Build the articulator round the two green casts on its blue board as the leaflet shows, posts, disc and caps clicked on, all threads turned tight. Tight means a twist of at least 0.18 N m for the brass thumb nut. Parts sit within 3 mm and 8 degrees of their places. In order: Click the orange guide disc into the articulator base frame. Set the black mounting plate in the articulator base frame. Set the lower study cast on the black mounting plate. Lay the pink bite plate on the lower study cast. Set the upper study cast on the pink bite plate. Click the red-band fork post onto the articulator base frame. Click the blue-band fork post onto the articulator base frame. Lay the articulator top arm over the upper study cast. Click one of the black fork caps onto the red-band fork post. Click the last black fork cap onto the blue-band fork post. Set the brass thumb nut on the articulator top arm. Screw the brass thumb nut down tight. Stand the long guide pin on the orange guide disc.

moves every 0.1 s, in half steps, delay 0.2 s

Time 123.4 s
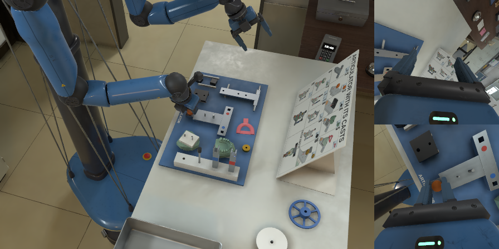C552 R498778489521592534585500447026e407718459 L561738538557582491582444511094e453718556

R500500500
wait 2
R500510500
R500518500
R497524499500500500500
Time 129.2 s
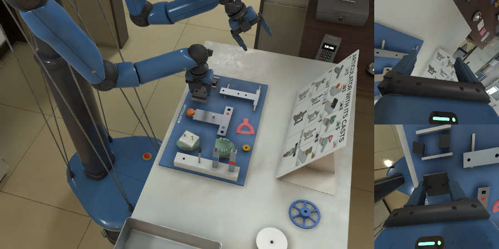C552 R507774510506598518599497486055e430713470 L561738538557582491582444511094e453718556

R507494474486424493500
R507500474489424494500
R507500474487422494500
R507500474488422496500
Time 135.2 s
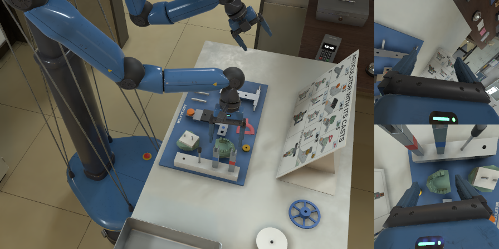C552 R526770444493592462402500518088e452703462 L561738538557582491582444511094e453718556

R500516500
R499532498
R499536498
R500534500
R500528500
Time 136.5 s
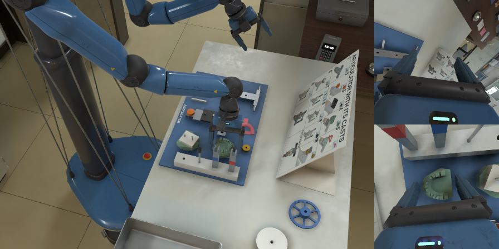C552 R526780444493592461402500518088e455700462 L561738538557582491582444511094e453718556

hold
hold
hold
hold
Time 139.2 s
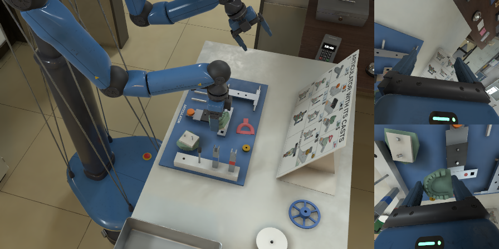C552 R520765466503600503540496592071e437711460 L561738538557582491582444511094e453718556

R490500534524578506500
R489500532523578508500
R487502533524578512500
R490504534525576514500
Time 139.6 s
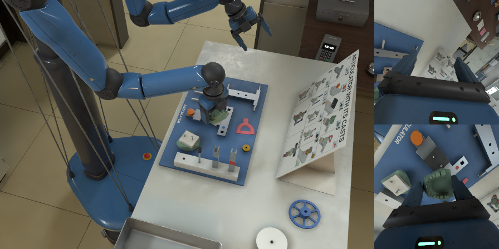C552 R517765474507598519589485544071e433712460 L561738538557582491582444511094e453718556

R489510532526574516500
R490512530524568518500
R492518523519552516500
R494522513513536510500
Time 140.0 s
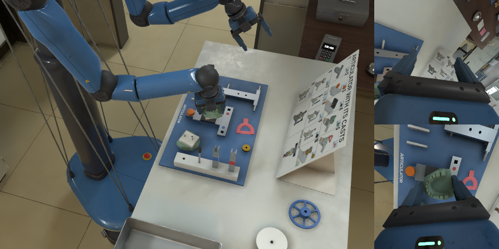C552 R515767481510594532599492494071e429714459 L561738538557582491582444511094e453718556

R498514505506518504500
R499504503
hold
hold
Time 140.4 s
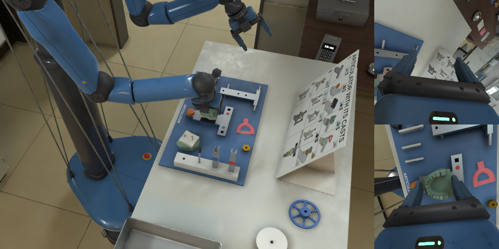C552 R514771483511592537596500471071e427714459 L561738538557582491582444511094e453718556

hold
R500500500
R500504500503500501500
R500506500
R500508500
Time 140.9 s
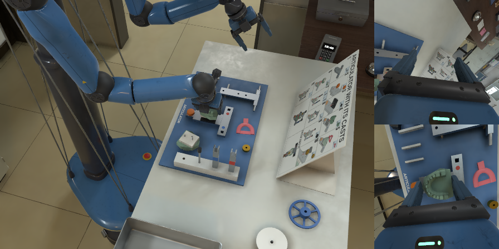C552 R514772484511592538596501471071e428714459 L561738538557582491582444511094e453718556

R500508500
R500508500
R499506498
R499502498
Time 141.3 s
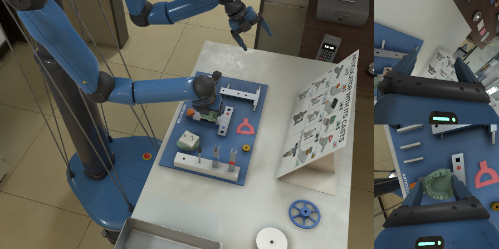C552 R514774484511592538596501471071e428714459 L561738538557582491582444511094e453718556

R500500500
hold
hold
R500500500500500500515
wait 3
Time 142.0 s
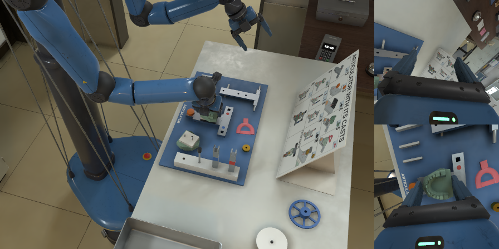C552 R514774483511592538596501471071e428714459 L561738538557582491582444511094e453718556

hold
hold
hold
R498498501
hold
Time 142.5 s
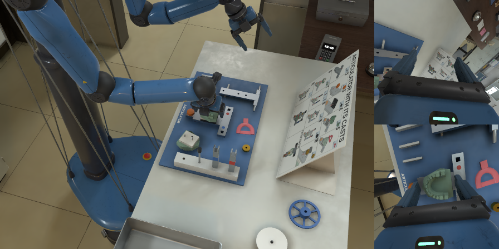C552 R514774483511592538596501471086e428714459 L561738538557582491582444511094e453718556

hold
R500500500
R499486498
R498460494
R493442477496508500500 L497508486500502504494
R484438448490518502500 L492522462496506512500
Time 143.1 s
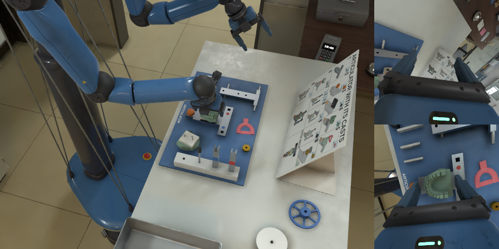C552 R514768482511592537595500470086e427714459 L561739537556582491583445511094e453718556

R476446428488526503500 L487536436494510517483
R473460416486530501500 L483548419494514524500
R473472410485532500500 L481554409491516527474
R472478408485532500500 L482554406490516528500
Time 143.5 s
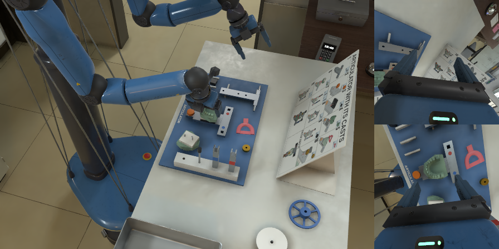C552 R508757466517595525587497451086e421716457 L558748522542589483591459506072e458717554

R473484410485532500500 L481554409490516528490
R473488410486534497500 L481554409489516526500
R471490410485534495500 L482552410489516526490
R471490410485532495500 L482550410488516524500
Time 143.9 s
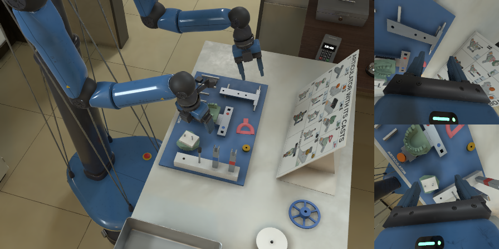C552 R502754446524597510572489432086e414717456 L553760501520594472598479497051e467715548

R473492410486532493500 L481548415487516522491
R473494410488532492500 L482546421487516522500
R471494410488532492500 L486538432490512519496
R473494410487532490500 L490528448493508514500
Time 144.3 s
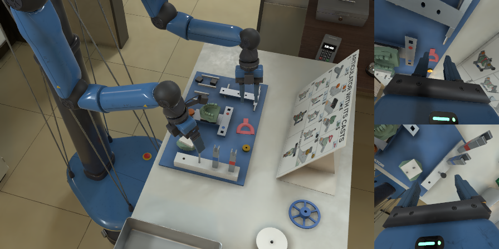C552 R497752428529596496555480419086e407718456 L550770485501593463599494487038e477710541

R471494410489532487500 L494516468494506507500
R471492410490530485500 L497506488497502503500
R472492412490530485500 L497500499498500501500
R472492414490530485500
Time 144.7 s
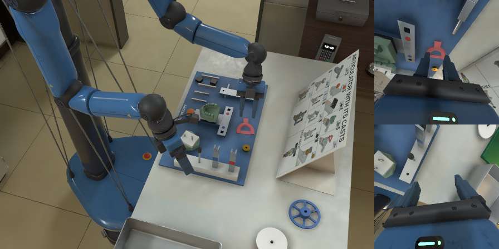C552 R489751405536591479529468410086e403718457 L548774477493591460599500483034e483706537

R473492416490530485500
R474492418491528484500
R478494429492522486500
R483496446494516490500
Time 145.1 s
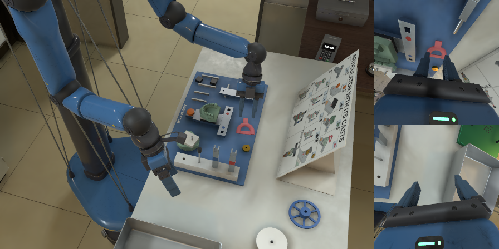C552 R483749387540585465504460408086e401718458 L548774477493591459599500483034e482707537

R489498468497510493500
R496498489499504496500
hold
R501500502
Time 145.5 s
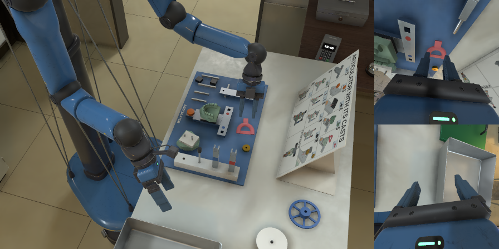C552 R481749381542582461497458409086e401718458 L548774477493591460599500483034e482707537

hold
hold
L500500500
L500510500500498500500
L501528502500492500500
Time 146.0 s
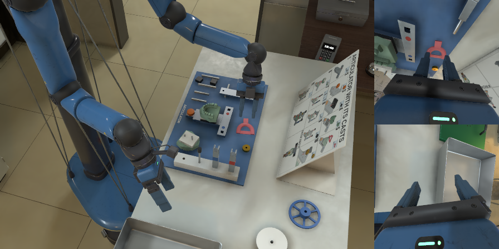C552 R481749381541582461497458409086e401718458 L548774477493591460599500483034e482707537

L499538503500490500500
L498538501
L500526500500498500500
L500510500
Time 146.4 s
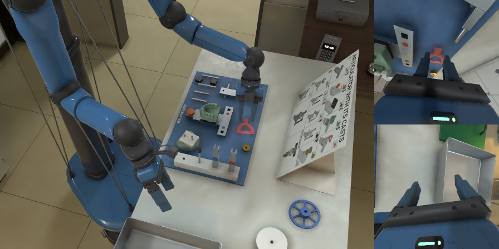C552 R481749381542582461497458409086e401718458 L548782477495591459599500488034e483706537

hold
L500498500500500500479
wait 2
L500500500
hold
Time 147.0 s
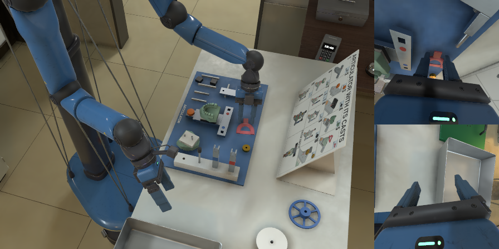C552 R481749381542582461497458409086e401718458 L548783477495591459599500488034e483706537

hold
hold
hold
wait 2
L500500500500500500495
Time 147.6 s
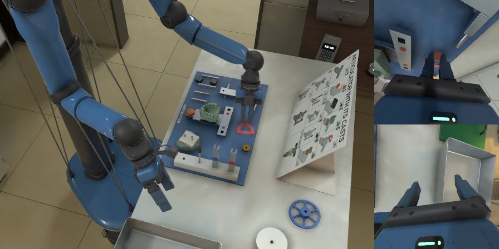C552 R481749381542582461497458409086e401718458 L548783477495591459599500488017e483706536

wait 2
L498474501502498499500
L494446502502494499500
L480430504505482502500
L464424506508468503500
L445434509510448503500
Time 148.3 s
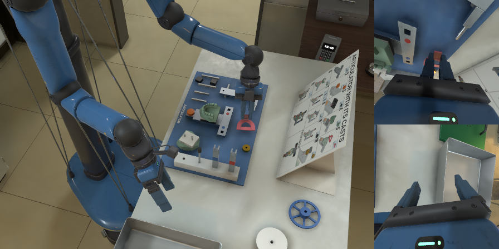C552 R482749381541582461497458409086e401718458 L546771478499592462600501498017e478709538

L429454511510434503500
L423474511507426501500
L423488513506424500500
L423498513503424497500
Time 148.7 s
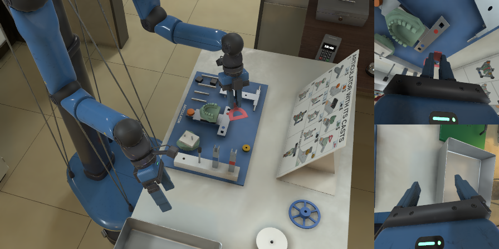C552 R481749381542582461497458409086e401718458 L532762480513594470591501541017e461716545

L423502513499424496500
L427504512495428493500
L434506511493434492500
L450512509493450492500
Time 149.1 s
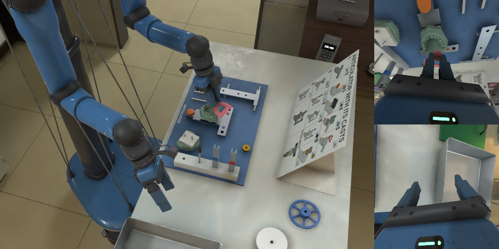C552 R481749381541582461497458409086e401718458 L516762483531594482554498584017e446718553

L468514506494468496500
L484510502497484499500
hold
hold
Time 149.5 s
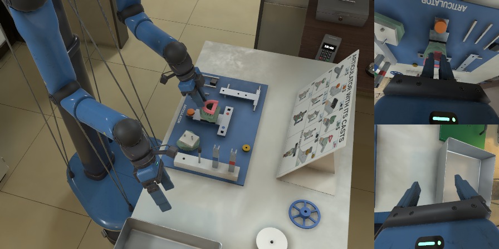C552 R481749381542582461497458409086e401718458 L507764484539592488530500596017e442718558

hold
hold
hold
L500502500500498500500
L500504500500496500500
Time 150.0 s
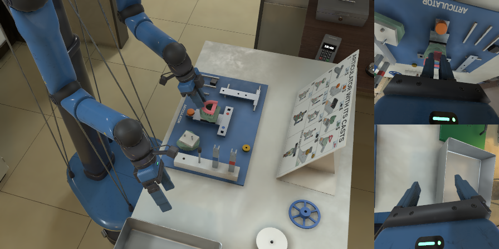C552 R481749381542582461497458409086e401718458 L507764484538592488530500596017e442718558

L500506500
L500510500
L498508501
L498504501
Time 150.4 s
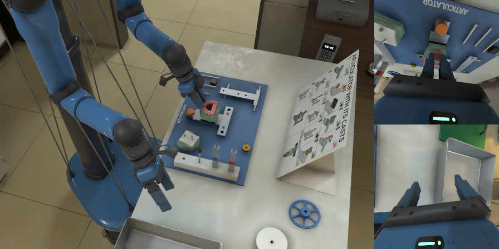C552 R481749381541582461497458409086e401718458 L508766484538592489528500596017e442718558

hold
hold
L500500500500500500515
hold
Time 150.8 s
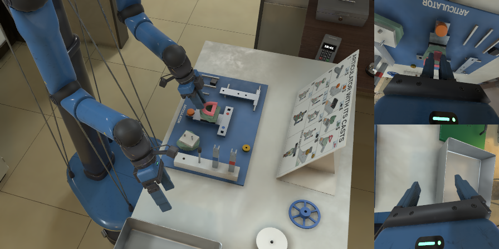C552 R481749381542582461497458409086e401718458 L507767484539591489528500596017e442718558

hold
hold
hold
hold
hold
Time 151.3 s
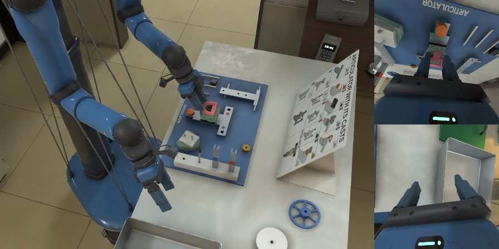C552 R481749381542582461497458409086e401718458 L507767484539592489528500596032e442718558

hold
L496480489502502506503
L490466476507506512510
L484474461513510521500
L479490448516512528516
L477500442516514530500
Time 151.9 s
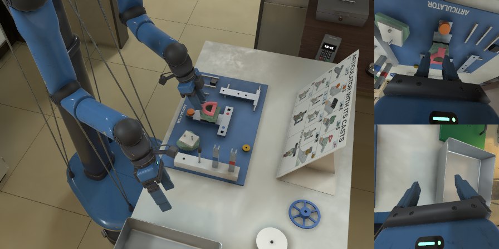C552 R481748381542582460497458409086e401718458 L505762479530595492532498595032e447718551

L477506442514514531511
L477510442513514532500
L477510442513514532506
L476510445512514530500
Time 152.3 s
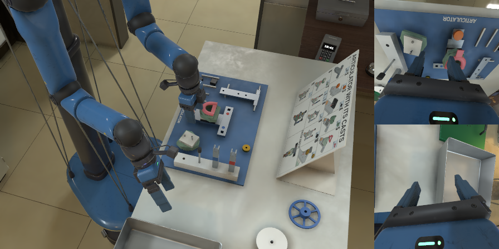C552 R481749381541582461497458409086e401718458 L500763465503600503544496590062e456714534

L477508449509514529503
L484508459507510523500
L489504472504506516500
L495502487501504508500
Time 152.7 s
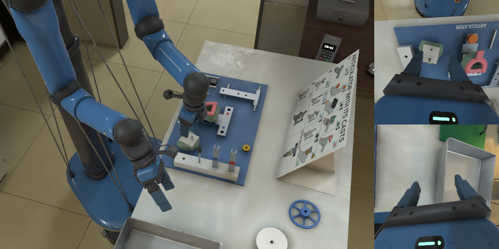C552 R481749381541582461497458409086e401718458 L496765455486598510552499585065e464707519

hold
hold
hold
hold
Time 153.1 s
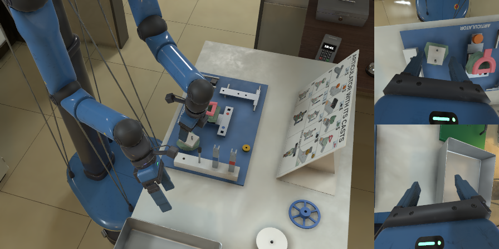C552 R481749381542582461497458409086e401718458 L495765453482598511554500584065e466705516

hold
L499522498
L499544498500498500500
L500546500
L502536499
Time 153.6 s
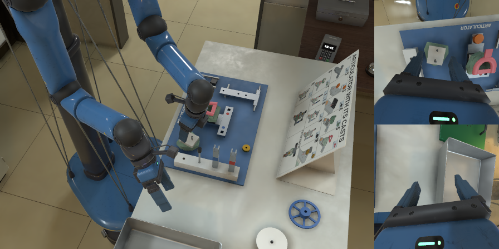C552 R481749381542582461497458409086e401718458 L495769453482598511554500584065e466705516

L502520499
L500506500
hold
L500498500500500500475
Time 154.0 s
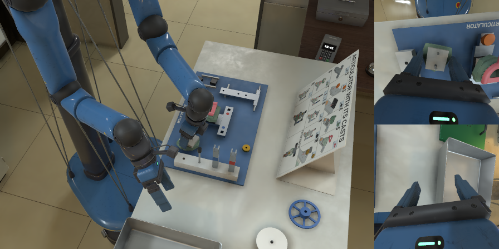C552 R482749381541582461497458409086e401718458 L495776453482598511553500585065e467704515

L500498500
hold
hold
hold
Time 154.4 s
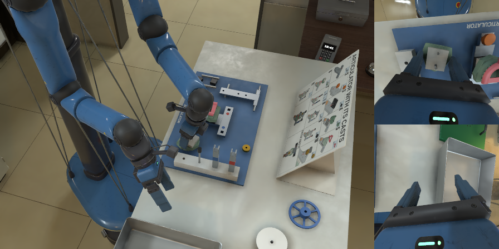C552 R481749381542582461497458409086e401718458 L495776453482598511553500585065e467704515

hold
hold
hold
hold
L500500500500500500490
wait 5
L501472502500504500500
L501442504497510499500
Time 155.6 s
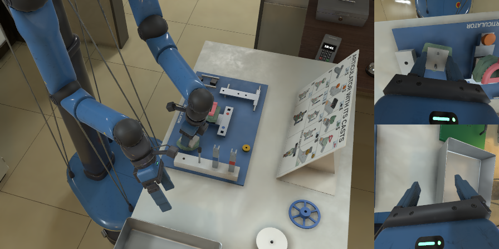C552 R481749381542582461497458409086e401718458 L495776453482598511553500585048e467704515

L506424510493532499500
L513420521489556500500
L517434526487570499500
L518456529488576496500
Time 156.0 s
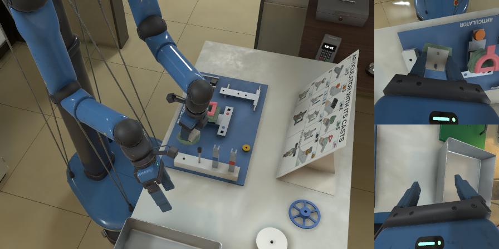C552 R481749381542582461497458409086e401718458 L497760455486599509572504569048e465707519

L520474529488578496500
L519484527490580496500
L519490527491580493500
L517496528493580492500
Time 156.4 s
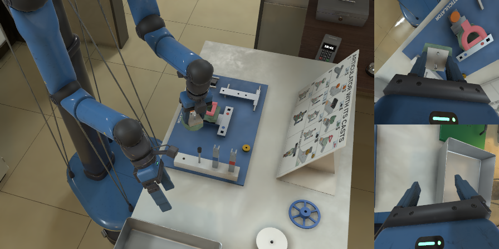C552 R481749381542582461497458409086e401718458 L501754461492599506597506524048e463710525

L517498528495580493500
L517498528495580493500
L518498529497580493500
L520498529498582490500
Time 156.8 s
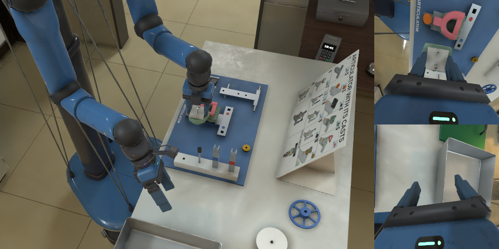C552 R481749381542582461497458409086e401718458 L505753468501600502590500456048e461712531

L519500527500582489500
L517500528502580488500
L517500528504580488500
L518502529506580487500
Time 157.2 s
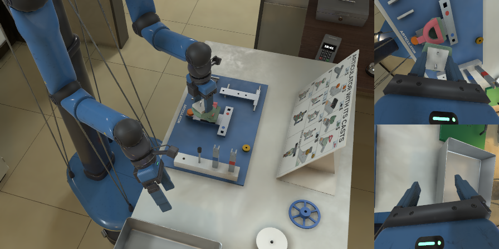C552 R482749381542582461497458409086e401718458 L510753474510600498546494412048e458715537

L517504528506576487500
L516506524508572488500
L512508519507556491500
L510510513503538492500
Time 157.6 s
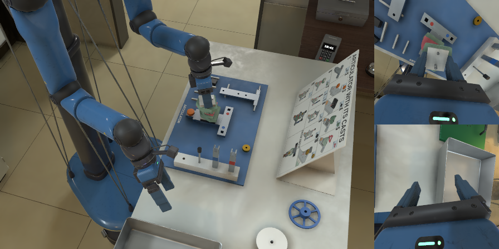C552 R481749381542582461497458409086e401718458 L513754479517598495496496400048e454716543

L505508507503520497500
hold
hold
hold
